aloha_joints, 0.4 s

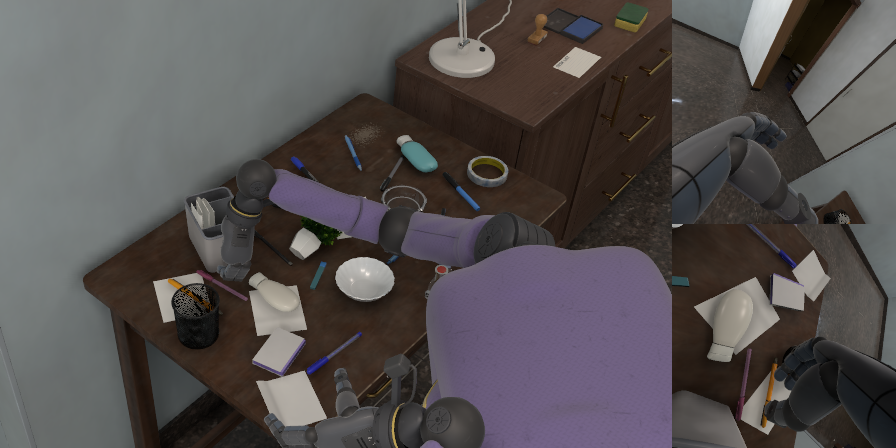R joints 41 47 -3 86 57 -97 -103, 550 -506 103, 44 -44 -79, -2 87 -49, 25, tips 17 18 106, 26 59 106, 7 59 106. L joints 99 37 -47 141 -116 98 -23, 431 76 427, 36 -85 -37, -82 -49 31, 83, tips 17 11 104, 26 -92 107, 7 -92 107. Torso joints 262. Camera 490 795 1391, -8 -73 -68, -100 8 4
[1.736, 0.651, -0.826, 2.455, -2.033, 1.711, -0.403, 1.00, 0.017, 0.011, 0.104, 0.026, -0.092, 0.107, 0.007, -0.092, 0.107, 0.721, 0.827, -0.051, 1.501, 1.002, -1.686, -1.803, 0.31, 0.017, 0.018, 0.106, 0.026, 0.059, 0.106, 0.007, 0.059, 0.106, 0.262]

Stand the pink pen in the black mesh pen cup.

[1.737, 0.651, -0.826, 2.455, -2.032, 1.712, -0.402, 1.00, 0.017, 0.011, 0.104, 0.026, -0.092, 0.107, 0.007, -0.092, 0.107, 0.815, 0.750, 0.064, 1.169, 1.071, -1.701, -1.487, 0.29, 0.017, 0.020, 0.105, 0.026, 0.060, 0.106, 0.007, 0.059, 0.106, 0.262]
